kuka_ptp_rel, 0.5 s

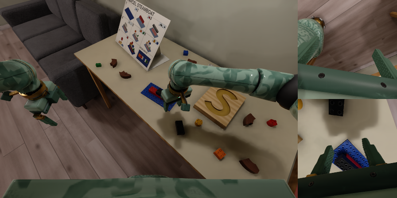R joints 75 30 -89 103 100 -102 82, 435 -108 80, 1 -1 -100, -40 92 -1, 58. L joints 70 75 -81 115 104 -93 -20, 396 374 112, 1 1 -100, 100 1 1, 110. Torso joints 335. Base. Head 0 56. Camera 138 0 579, 56 0 -83, 0 -100 0

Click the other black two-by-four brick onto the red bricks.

R: PTP_REL {A1 -4.19, A2 8.56, A3 -4.48, A4 14.45, A5 -7.86, A6 2.83, A7 23.78}
L: PTP_REL {A1 0.00, A2 -0.03, A3 0.00, A4 -0.08, A5 0.01, A6 0.01, A7 -0.05}
